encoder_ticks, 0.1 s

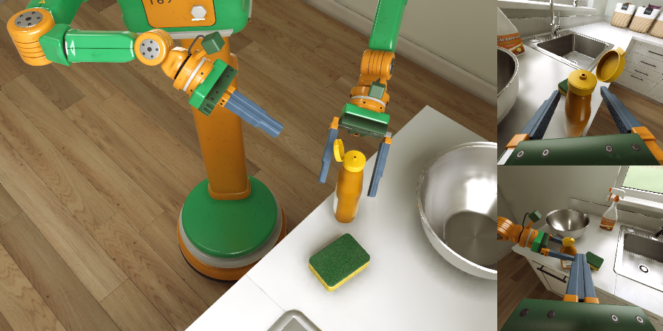R joints 94 12 -90 98 -120 34 39, 409 179 237, 36 81 -47, 91 -41 0, 0. L joints 104 97 -135 110 -114 -3 24, 436 307 110, 86 -28 -43, -20 -95 22, 80. Torso joints 885. Camera 935 186 867, -58 -6 -81, -2 100 -6
3118,2188,1020,3168,685,2434,2488,0,3228,3147,513,3300,756,2010,2319,80,885

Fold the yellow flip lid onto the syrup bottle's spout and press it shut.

3122,2188,1021,3168,691,2435,2486,0,3321,3153,450,3311,653,2087,2380,80,883
